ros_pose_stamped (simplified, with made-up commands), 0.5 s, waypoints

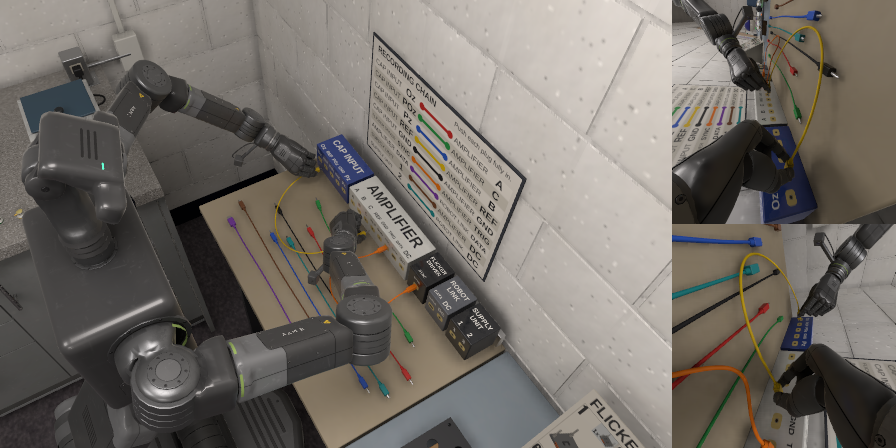R 547 113 49, 70 5 -71, 0 100 7, 0, tips 14 35 125, 16 55 126, 6 45 63, -10 43 56, -22 42 51. L 548 369 48, 71 -4 -71, -1 100 -7, 0, tips 13 -36 125, 16 -57 126, 7 -45 64, -10 -43 57, -22 -42 51. Base. Camera 80 -592 1209, 30 52 -80, 87 -49 0
right_pose: {position: {x: 0.5467, y: 0.1126, z: 0.0488}, orientation: {x: 0.013, y: 0.924, z: 0.032, w: 0.380}}
right_gripper: {position: 0.0003}
right_thumb: {thumb_x: 0.0136, thumb_y: 0.0349, thumb_z: 0.1250}
right_index: {index_x: 0.0164, index_y: 0.0553, index_z: 0.1265}
right_middle: {middle_x: 0.0065, middle_y: 0.0452, middle_z: 0.0627}
right_ring: {ring_x: -0.0102, ring_y: 0.0431, ring_z: 0.0559}
right_little: {little_x: -0.0218, little_y: 0.0415, little_z: 0.0509}
left_pose: {position: {x: 0.5479, y: 0.3687, z: 0.0479}, orientation: {x: -0.018, y: 0.923, z: -0.031, w: 0.382}}
left_gripper: {position: 0.0001}
left_thumb: {thumb_x: 0.0134, thumb_y: -0.0356, thumb_z: 0.1248}
left_index: {index_x: 0.0159, index_y: -0.0568, index_z: 0.1256}
left_middle: {middle_x: 0.0065, middle_y: -0.0446, middle_z: 0.0637}
left_ring: {ring_x: -0.0100, ring_y: -0.0426, ring_z: 0.0567}
left_little: {little_x: -0.0217, little_y: -0.0416, little_z: 0.0512}
base: {forward: 0.0000, left: 0.0000, turn_left: 0.000}

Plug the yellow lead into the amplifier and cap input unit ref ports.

right_pose: {position: {x: 0.5503, y: 0.1142, z: 0.0472}, orientation: {x: 0.011, y: 0.924, z: 0.032, w: 0.381}}
right_gripper: {position: 0.0000}
right_thumb: {thumb_x: 0.0165, thumb_y: 0.0462, thumb_z: 0.1220}
right_index: {index_x: 0.0179, index_y: 0.0440, index_z: 0.1225}
right_middle: {middle_x: 0.0065, middle_y: 0.0447, middle_z: 0.0632}
right_ring: {ring_x: -0.0104, ring_y: 0.0433, ring_z: 0.0555}
right_little: {little_x: -0.0211, little_y: 0.0407, little_z: 0.0517}
left_pose: {position: {x: 0.5508, y: 0.3683, z: 0.0470}, orientation: {x: -0.021, y: 0.924, z: -0.031, w: 0.381}}
left_gripper: {position: 0.0004}
left_thumb: {thumb_x: 0.0154, thumb_y: -0.0448, thumb_z: 0.1223}
left_index: {index_x: 0.0170, index_y: -0.0481, index_z: 0.1226}
left_middle: {middle_x: 0.0064, middle_y: -0.0451, middle_z: 0.0632}
left_ring: {ring_x: -0.0103, ring_y: -0.0422, ring_z: 0.0560}
left_little: {little_x: -0.0211, little_y: -0.0408, little_z: 0.0518}
